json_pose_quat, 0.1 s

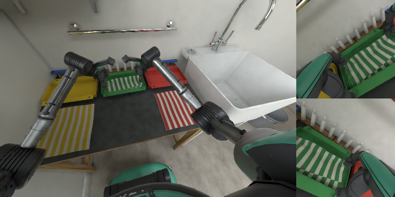R 644 -99 91, 1 10 -99, 100 0 1, 63, tips 15 8 124, 24 86 126, 6 86 125, -10 40 66, -22 39 59. L 619 95 103, 2 -9 -100, -100 1 -2, 80, tips 15 1 124, 24 -94 125, 6 -94 125, -10 -40 66, -21 -39 59. Base. Head -14 42. Camera 157 -20 499, 59 -18 -79, -24 -97 4
{"right": {"position": [0.644, -0.099, 0.091], "rotation": [0.032, -0.706, -0.706, -0.042], "gripper": 0.063, "thumb": [0.015, 0.008, 0.124], "index": [0.024, 0.086, 0.126], "middle": [0.006, 0.086, 0.125], "ring": [-0.010, 0.040, 0.066], "little": [-0.022, 0.039, 0.059]}, "left": {"position": [0.619, 0.095, 0.103], "rotation": [0.027, 0.704, -0.709, 0.038], "gripper": 0.080, "thumb": [0.015, 0.001, 0.124], "index": [0.024, -0.094, 0.125], "middle": [0.006, -0.094, 0.125], "ring": [-0.010, -0.040, 0.066], "little": [-0.021, -0.039, 0.059]}, "base": [0.000, 0.000, 0.000], "head": [-0.245, 0.733]}

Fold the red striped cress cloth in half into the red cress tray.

{"right": {"position": [0.607, -0.096, 0.099], "rotation": [0.034, -0.705, -0.707, -0.040], "gripper": 0.080, "thumb": [0.015, -0.001, 0.124], "index": [0.024, 0.094, 0.126], "middle": [0.006, 0.094, 0.125], "ring": [-0.010, 0.041, 0.066], "little": [-0.021, 0.039, 0.059]}, "left": {"position": [0.593, 0.095, 0.104], "rotation": [0.029, 0.704, -0.709, 0.037], "little": [-0.021, -0.040, 0.059]}}
